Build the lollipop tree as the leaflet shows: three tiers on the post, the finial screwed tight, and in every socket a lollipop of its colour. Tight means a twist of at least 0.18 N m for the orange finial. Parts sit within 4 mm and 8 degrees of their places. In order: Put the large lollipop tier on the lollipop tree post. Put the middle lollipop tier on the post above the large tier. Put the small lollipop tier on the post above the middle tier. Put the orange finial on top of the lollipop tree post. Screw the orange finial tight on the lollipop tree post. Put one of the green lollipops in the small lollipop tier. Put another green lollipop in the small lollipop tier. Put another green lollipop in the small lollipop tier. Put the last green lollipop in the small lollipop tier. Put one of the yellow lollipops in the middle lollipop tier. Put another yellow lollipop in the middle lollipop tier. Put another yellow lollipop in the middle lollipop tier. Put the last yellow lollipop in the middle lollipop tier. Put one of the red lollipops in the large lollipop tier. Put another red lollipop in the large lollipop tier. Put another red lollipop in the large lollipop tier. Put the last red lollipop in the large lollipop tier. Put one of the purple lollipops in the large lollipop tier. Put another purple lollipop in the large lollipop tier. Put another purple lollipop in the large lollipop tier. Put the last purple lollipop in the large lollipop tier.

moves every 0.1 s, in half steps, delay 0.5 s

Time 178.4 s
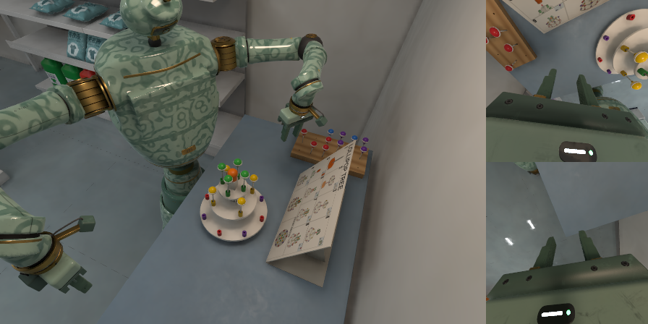C548 R413649296501600501586499450045e358595343 L543660422492599509416498446041e560610488

L571542545501464498500
L573544545500464500500
L574546548500464500500
L574550548502464501500
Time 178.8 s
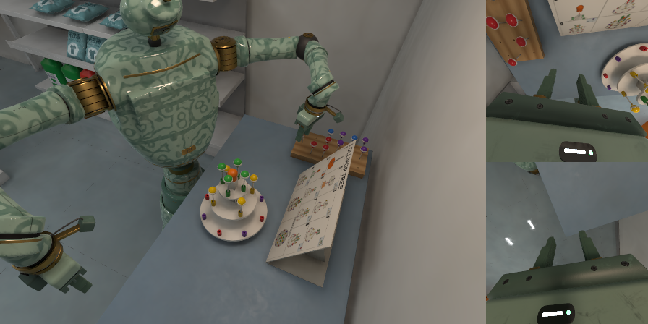C548 R413649296501600501586499449045e358595343 L557667431489599507434498425041e559613499

L570550547502464501500
L565548543501466498500
L551544531501476498500
L524538515498488499500
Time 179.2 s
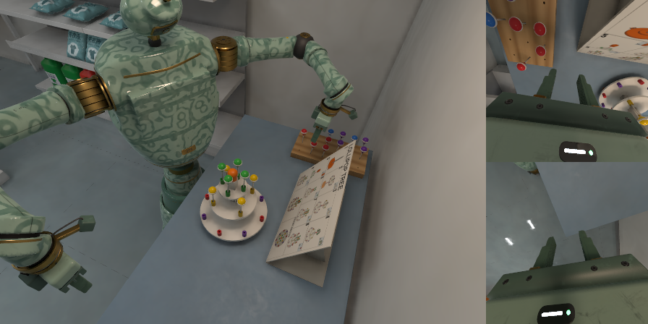C548 R413649296501600501586499449045e358595343 L573677441487599505457499410041e557617507

L505526504
L497512501501500498500
L498502499501500498500
L498498499
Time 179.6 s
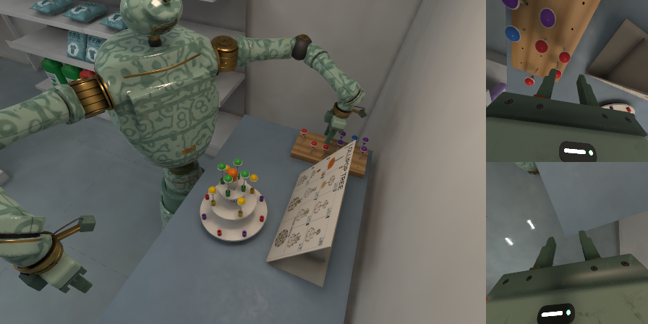C548 R413649296501600501586499450045e358595343 L588688452486599502482500402041e556619510

hold
L501504498
L503512497
L501526498
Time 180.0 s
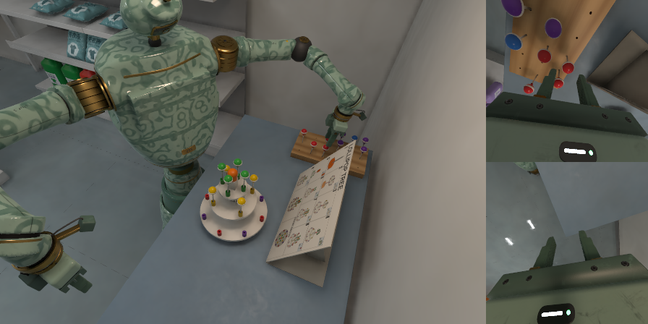C548 R413649296501600501586499449045e358595343 L589693453486599502485500401041e556621510

L498540499e505506487
L496540499
L496528501500500500500
L495518502
hold
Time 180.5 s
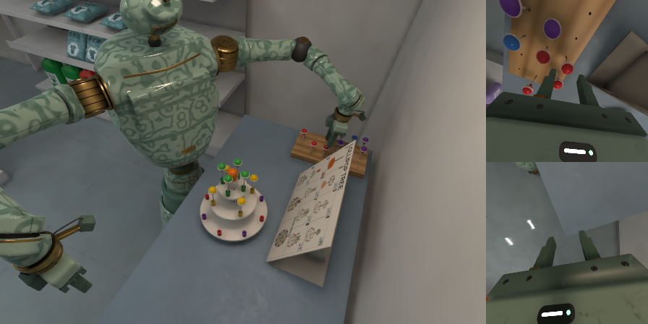C548 R413649296501600501586499449045e358595343 L590694452487599502485500401041e556621509

L500500500
L500500500500500500482
hold
hold
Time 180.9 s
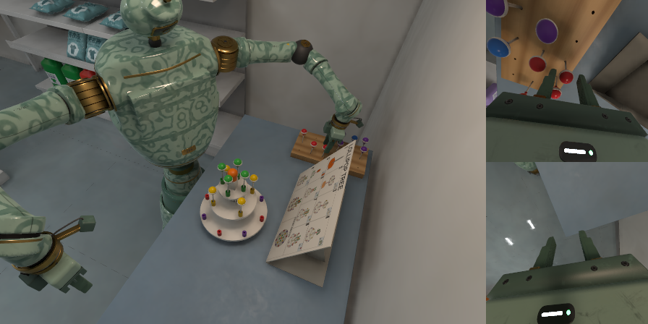C548 R413649296501600501586499449045e358595343 L589702452486599502485500401041e557623507

hold
L499496502
L499484502
L500468500
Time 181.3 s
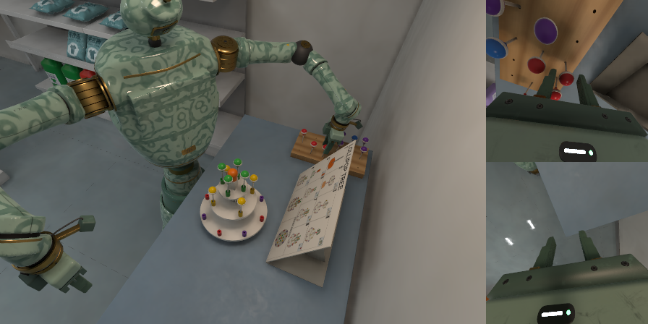C548 R413649296501600501586499449045e358595343 L589703452486599502485500401036e557623507

L499442497
L498420495
L488412481500504500500
L476416461500510500500
L463430444500518500500
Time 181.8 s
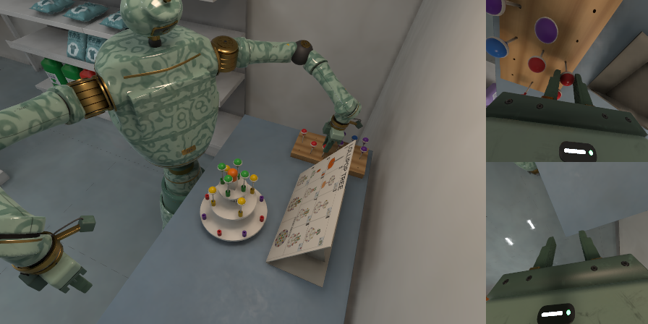C548 R413649296501600501586499449045e358595343 L589702452486599502485500401026e557623507

L450446431500526500500
L440460423499532502500
L435472421499534502500e511486440
L434480423500536500500e509486439
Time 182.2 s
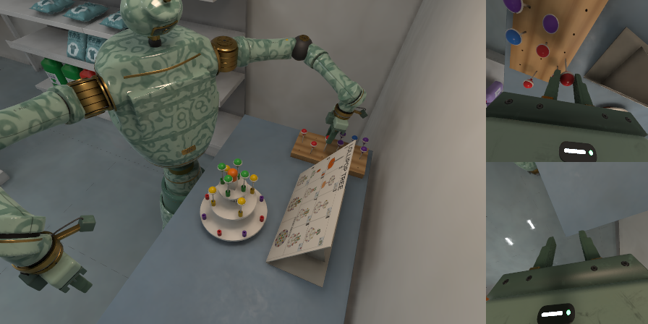C548 R413649296501600501586499449045e358595343 L588686450487599502484500401026e556619509

L437484422498536499500
L440488419497536501500
L443490416497536501500
L445494416499536502500
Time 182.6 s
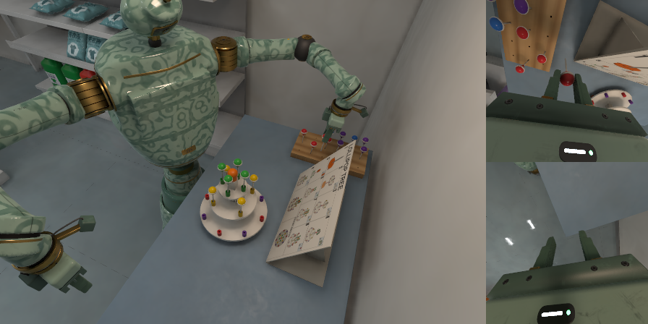C548 R413649296501600501586499449045e358595343 L578674436487599504467499406026e558617501

L448494415497534501500
L450494414497534501500
L451496412497536501500
L451496412497536501500
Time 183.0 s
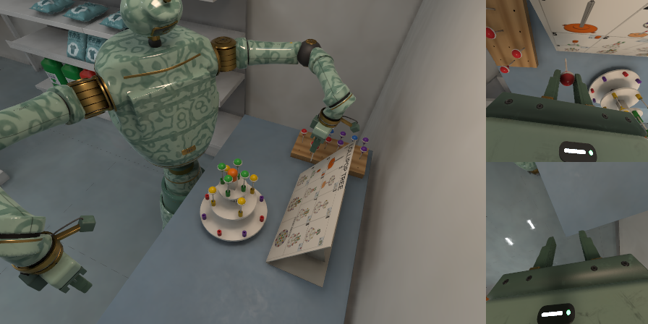C548 R413649296501600501586499449045e358595343 L564670418489599506442499418026e560615486

L453496413497534501500
L450496414496536501500
L447496417496536501500
L443496422498536499500
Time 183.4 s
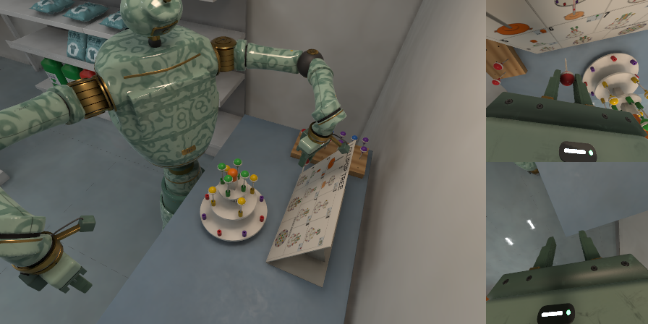C548 R413649296501600501586499449045e358595343 L553669399490599509422498437026e558615467

L438494429498534499500
L432492435497534501500e436494435
L426492446497536501500e438492442
L416488457496536501500
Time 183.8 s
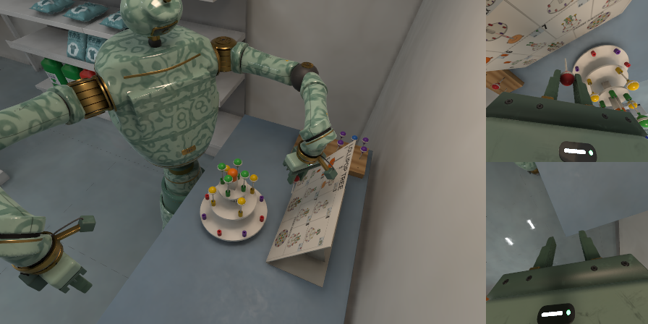C548 R413649296501600501586499449045e358595343 L542668379491599511408496461026e549616446

L406488466496534499500
L401490475498534499500
L399496481499534502500
L400508488499534502500
